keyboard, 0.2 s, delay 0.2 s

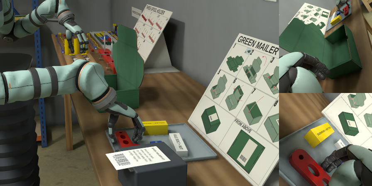R -37 428 1012, 0 100 0, 97 0 25, 42, tips 12 12 105, 18 67 105, 3 67 105. L -232 298 1551, 10 99 -3, -77 10 63, 40, tips 13 -13 104, 18 -65 105, 4 -66 106. Base. Camera 446, 0 29 96, 100 0 0

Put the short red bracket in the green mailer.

R> x15 thumb 0 3 0 index 0 -3 0 middle 0 -4 0
